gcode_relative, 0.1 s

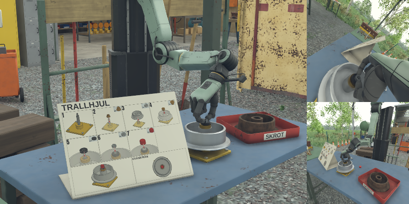R 587 100 124, 1 -3 -100, 36 -93 3, 6, tips 17 38 128, 27 73 131, 8 54 76, -13 51 67. Base. Camera 2029 -529 614, -93 27 -25, 28 96 0

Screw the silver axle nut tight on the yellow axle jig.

G91 G1 X0.0 Y0.0 Z0.0 A0.0 B0.0 C0.0 S8.7
M100 (index) 0.1 2.0 -0.3
